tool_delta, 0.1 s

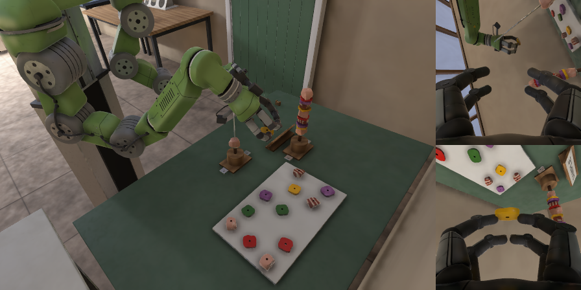R 121 428 565, 70 71 -2, 2 0 100, 29, tips 18 -23 131, 18 22 131, -18 9 127, -18 -10 126. L 59 456 877, 16 -28 -95, 60 79 -13, 60, tips 18 38 139, 18 -38 138, -18 -38 138, -18 38 139. Base. Camera 670, -5 65 76, 100 7 0

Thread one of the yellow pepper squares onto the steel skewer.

R496524470505500505486t500508496i500488495m500500500r500500500 L500500500500500500499t500500500i500500500m500500500r500500500 B500500500
